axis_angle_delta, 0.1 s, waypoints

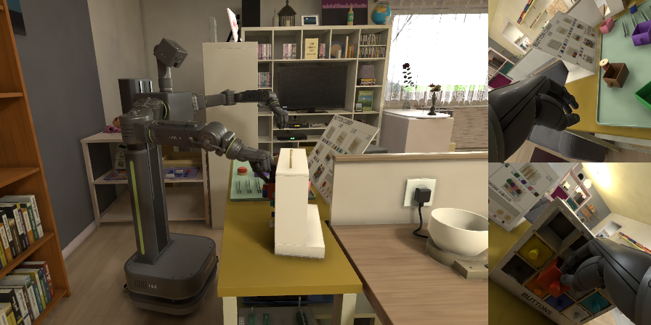R 647 -532 929, 40 -2 -92, 91 8 40, 0, tips 12 33 104, 21 45 106, 7 44 106, -8 36 47, -18 35 43. L 583 278 952, 10 -9 -99, -76 64 -14, 6, tips 12 -31 104, 20 -48 105, 5 -49 105, -8 -34 55, -18 -33 50. Base. Camera 771 -1303 1200, -24 93 -27, 97 24 -2

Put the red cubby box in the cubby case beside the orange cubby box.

right position: 0.8 0.0 0.2; rotation: 0.36 -0.93 0.07 8.7; gripper: 0.0; thumb: 0.0 -0.1 0.0; index: 0.0 0.1 0.0; middle: 0.0 0.1 0.0; ring: 0.0 0.0 0.0; little: 0.0 0.0 0.0
left position: -0.1 0.0 0.0; gripper: 0.5; thumb: 0.0 0.0 0.0; index: 0.0 0.0 0.0; middle: 0.0 0.0 0.0; ring: 0.0 0.0 0.0; little: 0.0 0.0 0.0
base: 0.0 0.0 0.0
